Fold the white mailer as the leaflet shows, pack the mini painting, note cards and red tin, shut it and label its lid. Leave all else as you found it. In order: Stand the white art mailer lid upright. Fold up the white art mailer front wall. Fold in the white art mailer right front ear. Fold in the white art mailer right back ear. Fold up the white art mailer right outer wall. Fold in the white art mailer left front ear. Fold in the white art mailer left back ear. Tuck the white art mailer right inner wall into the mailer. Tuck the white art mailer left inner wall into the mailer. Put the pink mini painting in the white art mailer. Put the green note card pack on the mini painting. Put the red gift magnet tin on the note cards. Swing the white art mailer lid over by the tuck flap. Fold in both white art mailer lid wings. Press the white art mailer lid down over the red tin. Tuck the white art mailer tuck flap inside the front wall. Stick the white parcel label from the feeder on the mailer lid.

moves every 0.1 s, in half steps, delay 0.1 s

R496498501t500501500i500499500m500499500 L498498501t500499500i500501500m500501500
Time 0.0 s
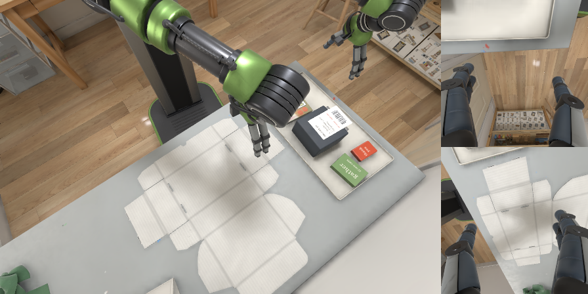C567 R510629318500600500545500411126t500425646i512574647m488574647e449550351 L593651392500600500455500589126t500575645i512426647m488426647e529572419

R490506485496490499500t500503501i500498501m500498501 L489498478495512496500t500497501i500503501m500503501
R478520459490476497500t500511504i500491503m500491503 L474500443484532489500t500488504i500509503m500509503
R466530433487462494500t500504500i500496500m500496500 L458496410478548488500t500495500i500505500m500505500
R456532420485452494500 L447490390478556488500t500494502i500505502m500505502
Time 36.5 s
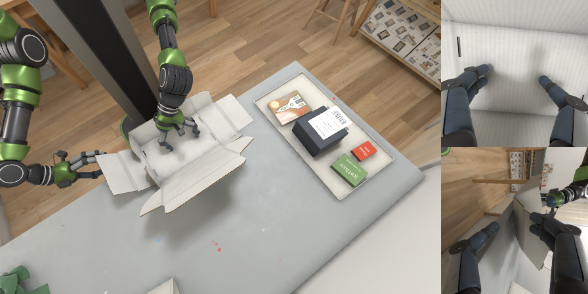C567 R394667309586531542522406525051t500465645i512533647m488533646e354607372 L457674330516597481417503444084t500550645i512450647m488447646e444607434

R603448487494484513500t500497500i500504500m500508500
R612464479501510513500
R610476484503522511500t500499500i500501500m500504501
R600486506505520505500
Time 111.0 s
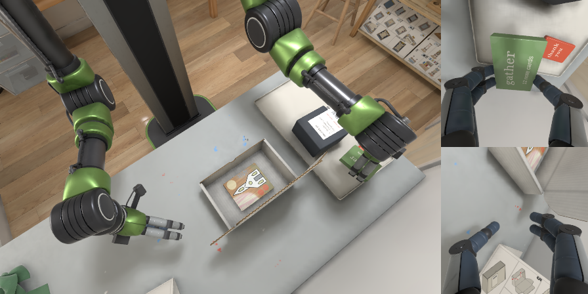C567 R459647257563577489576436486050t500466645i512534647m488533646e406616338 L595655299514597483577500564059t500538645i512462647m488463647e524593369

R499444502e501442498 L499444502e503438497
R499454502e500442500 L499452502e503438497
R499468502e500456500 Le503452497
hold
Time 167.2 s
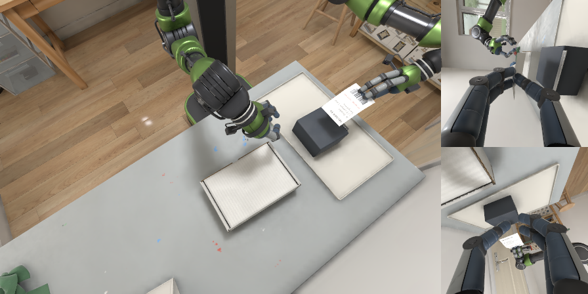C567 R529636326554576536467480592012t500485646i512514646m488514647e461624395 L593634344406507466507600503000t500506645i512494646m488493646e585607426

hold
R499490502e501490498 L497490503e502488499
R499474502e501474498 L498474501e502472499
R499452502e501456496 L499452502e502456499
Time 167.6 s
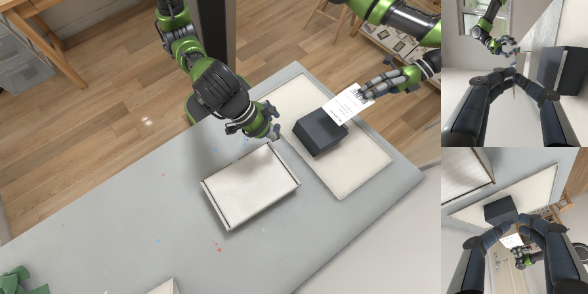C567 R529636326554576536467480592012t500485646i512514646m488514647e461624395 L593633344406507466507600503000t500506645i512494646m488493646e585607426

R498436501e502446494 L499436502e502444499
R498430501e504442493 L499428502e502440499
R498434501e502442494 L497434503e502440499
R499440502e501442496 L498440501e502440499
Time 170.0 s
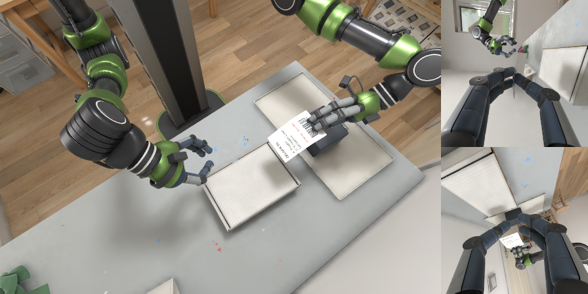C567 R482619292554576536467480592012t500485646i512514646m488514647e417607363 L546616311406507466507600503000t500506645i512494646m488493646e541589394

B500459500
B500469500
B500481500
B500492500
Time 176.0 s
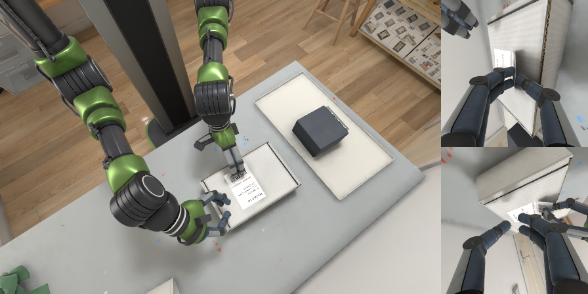C567 R494645269557576531474481595012t500485646i512514646m488514647e410604340 L503655297531566431477575561000t500506645i512494646m488494646e488606411

R575546537500496500500
R566554532504496501500
R542554522
R522546512
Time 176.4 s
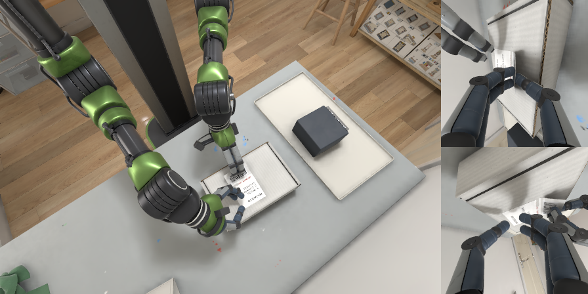C567 R504652273556576533472480594016t500483646i512516647m488516647e413604339 L503655297531566431477575561000t500506645i512494646m488494646e488606411

R507530506493500496500
R501514504484500491500
R496502507t500498500
R500488508491500495500
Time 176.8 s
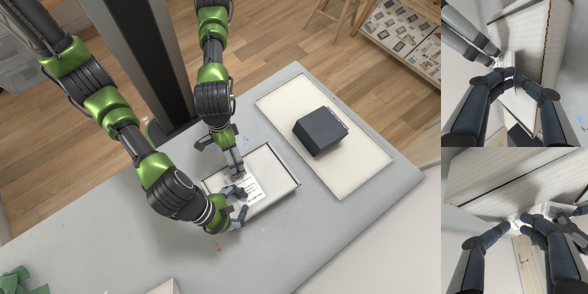C567 R506655274558576530471484594015t500485645i512518646m488516647e414603339 L503655297531566431477575561000t500506645i512494646m488494646e488606411

R519484515503500503500t500498500i500498501
R539486523512500508500
R538502521512500508500i500499500
R525520515
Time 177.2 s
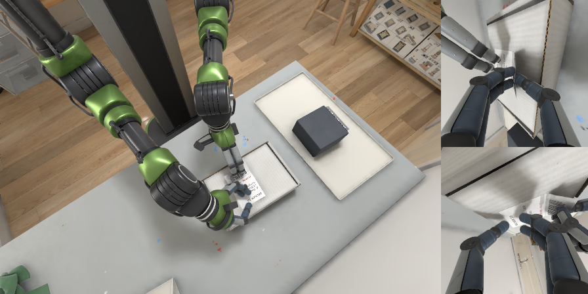C567 R509654276557576532471482594017t500482645i512516647m488516647e414604340 L503655297531566431477575562000t500506645i512494646m488494646e488606411

R510522509497500497500 L501500498
R500514506488500492500i500501500 L501500496
R498512506489500495500 L501498496
R499512504498500499500 Lt500490496i500509496m500507497
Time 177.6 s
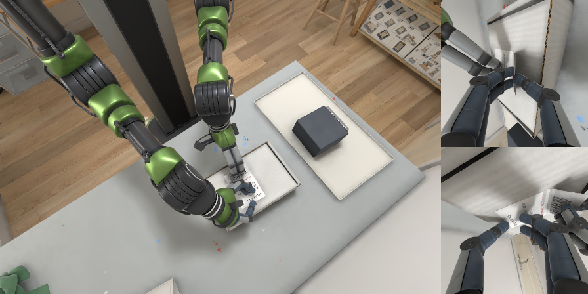C567 R511655277558576531471483594016t500482645i512516646m488516647e416603339 L503655297531566431477575561000t500506645i512494646m488494646e488606411

L501498496t500497499i500503499m500503499
Ri500501502 L501496496t500501500i500499500m500499500
L503496497t500502500i500498500m500498500
L503494497t500500499i500500499m500500499
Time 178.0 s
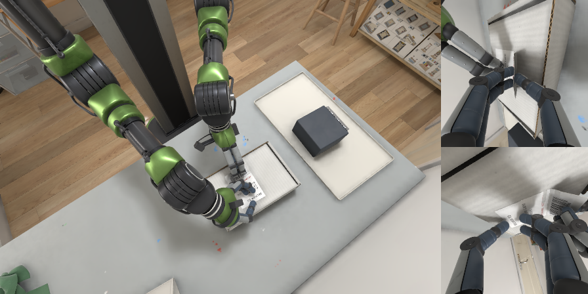C567 R511655277558576531472483594017t500482645i512516645m488516647e416603339 L503654297531566431477575562000t500507645i512493647m488493646e488606410

Ri500500502 L501494496t500501500i500499500m500499500
L501492498t500504500i500497500m500496500
Rt500500501i500500503 L501492498t500512500i500489500m500490500
L501492498t500513500i500491500m500491500
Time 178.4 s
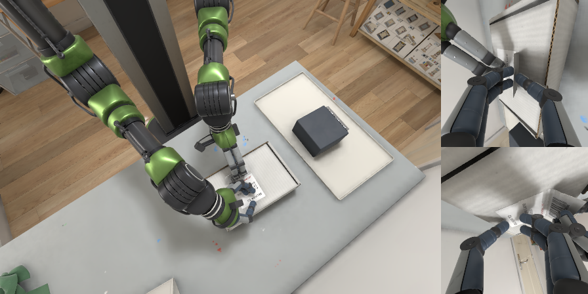C567 R511655277558576531472483594017t500482645i512517646m488516647e416603339 L503654296531566431477575562002t500510645i512491647m488491646e488606410

Lt500512500m500493501
Lt500508500
L504498501t500504500
Rt500500499 L507498504t500501500
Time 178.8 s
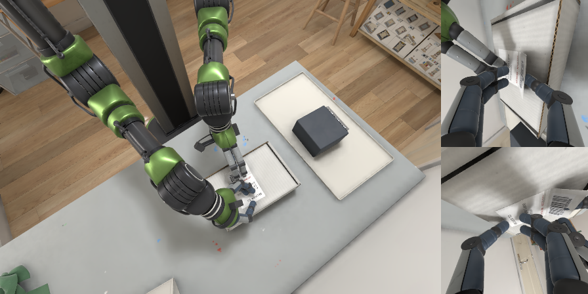C567 R511655277558576531472483594017t500482646i512516647m488516647e416603339 L503653296531566431477575562023t500523645i512483647m488483647e488606409

L509498506t500499500
L511498507t500498500
Ri500500501 Lt500497500
Lt500496500
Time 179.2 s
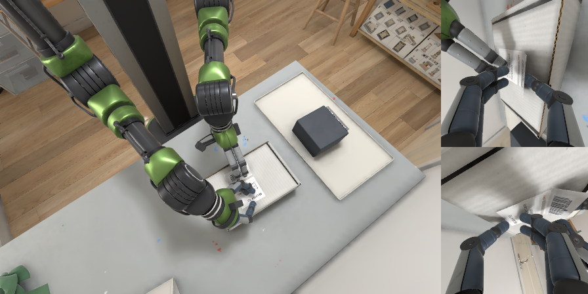C567 R511655277558575531472482594017t500483645i512517647m488516647e416603339 L504652296531566431477575561023t500523645i512483647m488483647e488606410

L507500506t500496500
hold
L505500505t500497500
hold
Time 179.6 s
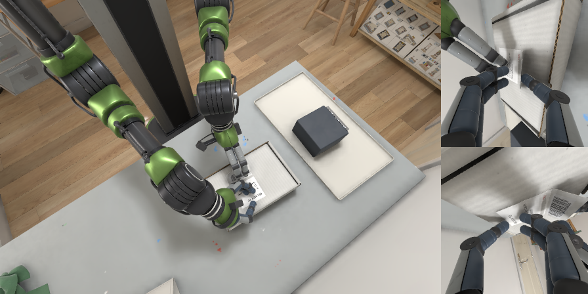C567 R511655277558575531472483594017t500482645i512517647m488516647e416603339 L505652296531566431477575561019t500519645i512483647m488483647e488606410

Ri500499500
L507500506
L509500506
L510500509
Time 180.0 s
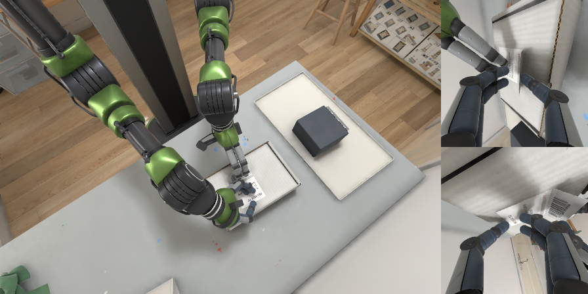C567 R512655277558575531472482594017t500482645i512517647m488516647e416603339 L505652296531566431477575561018t500518646i512483647m488483647e488606410

L512500509
hold
hold
hold
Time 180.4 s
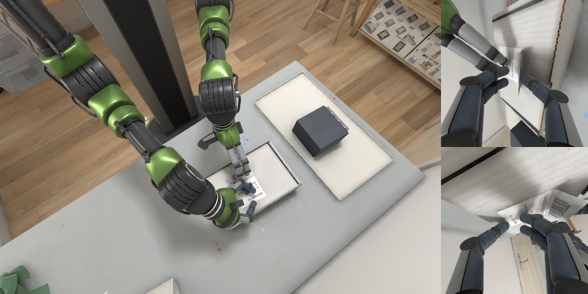C567 R512655277558575531472483594017t500482645i512517647m488516647e416603339 L506652297530566431477575561018t500518646i512483647m488483647e488606410

hold
Lt500501500
hold
hold
R497514503
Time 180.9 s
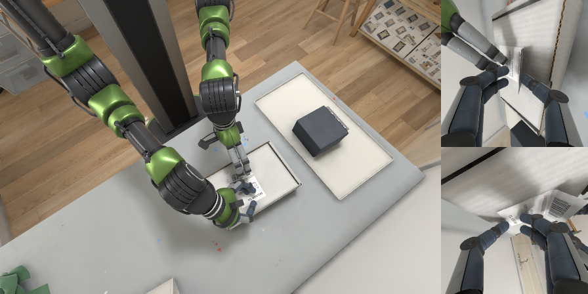C567 R512655277558575531472483594017t500482645i512517647m488516647e416603339 L506652297531566431477575561018t500518646i512483647m488483647e488606411

R497518503
hold
hold
Ri500498501
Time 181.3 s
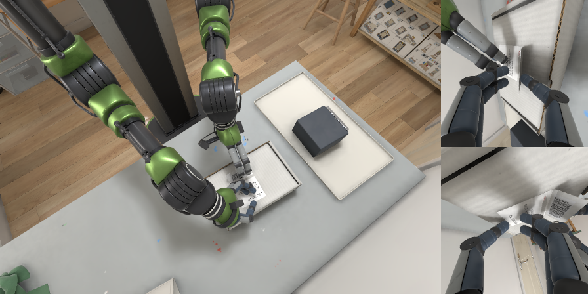C567 R512655277558575531472483594017t500483645i512517646m488516647e416603339 L506652297531566431477575561019t500518646i512483647m488483647e488606411

Rt500500501
Ri500497501
hold
L499500502
Ri500496500 L499500504
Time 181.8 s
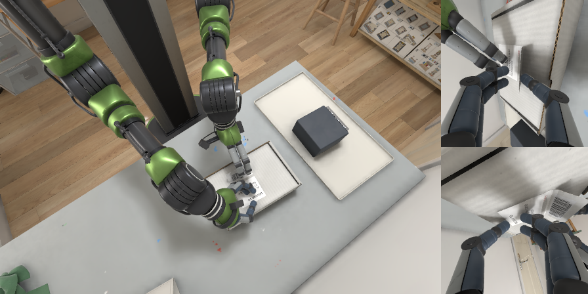C567 R512655277558575531472483594016t500483646i512518647m488516647e416603339 L506652297531566431477575562019t500518646i512483647m488483647e488606411

Rt500499500 L495500509
L493500511
Rt500498500i500495500 L492498512
L492498512
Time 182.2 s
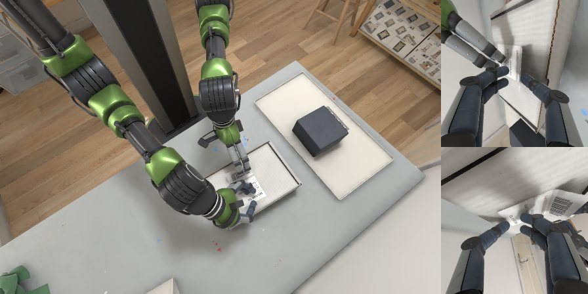C567 R512655277558575531472483594016t500483645i512518647m488516647e416603339 L506652298531566431477575562019t500518646i512483647m488483647e488606412

Ri500495500 L494498513
Ri500495500 L494500513
L494500513
Rt500499501i500495500 L492500512
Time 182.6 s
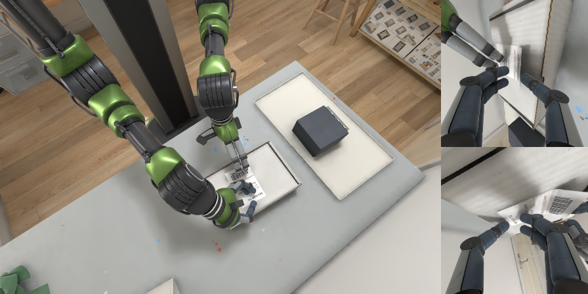C567 R512655277558575531472482594017t500483645i512517647m488516647e416603339 L505652300531566431477575562019t500518646i512483647m488483647e488606413

L493500511
hold
Ri500494500 L497500503
R496518505
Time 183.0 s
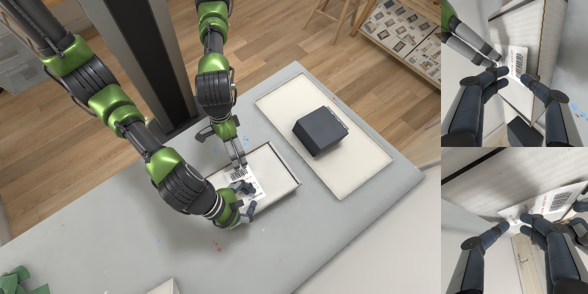C567 R512655277558575531472483594017t500483646i512517647m488516647e416603339 L504652302531566431477575561019t500518646i512483647m488483647e488607415

R496518505499500502500
hold
hold
Ri500494499
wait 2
L502502499
hold
Rt500499500
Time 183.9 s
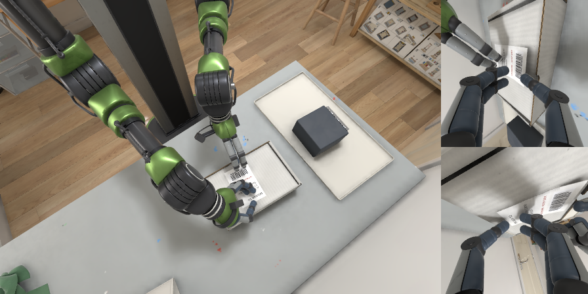C567 R512655277558575531472482594017t500483646i512517647m488516647e416603339 L503652302531566431477575562019t500518646i512483647m488483647e488607415

hold
hold
R497506503t500499500 L519472522
R500494506i500494499 L536448543t500503500i500497500m500497500
R519488520501502502500 L543438555
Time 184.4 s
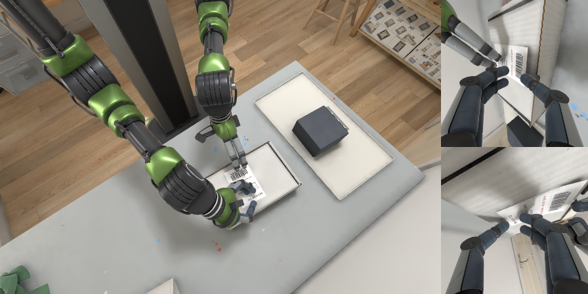C567 R512655277558575531472482594017t500482646i512516647m488516647e416603339 L504652302531566431477575562019t500518646i512483647m488483647e488607416

R539488533505502504500 L537444556t500504500i500496500m500496500
R541498534505502504500i500499499 L528454551t500504500i500496500m500496500
R527514524501502502500t500501500i500503500 L522460548m500496500
R509520513493502496500i500505501 L521464545t500505500i500495500m500495500
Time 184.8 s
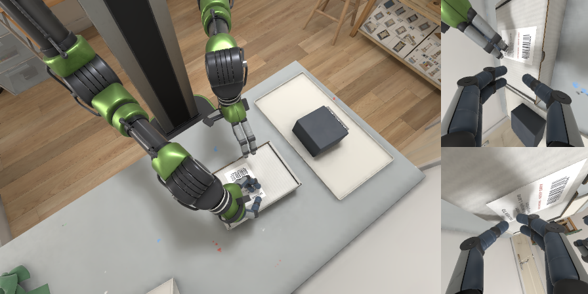C567 R516654281557576533473480594015t500482646i512511646m488516647e417603339 L510643310531566431477575562026t500522646i512479647m488479647e488607423

R500512506486500492500 L518466542t500503500
R496500505486500492500 L518468542t500506500i500494500m500494500
R494488509i500503501 L518468542t500503500i500497500m500497500
R481486530500500500500 L520468541t500506500i500494500m500494500
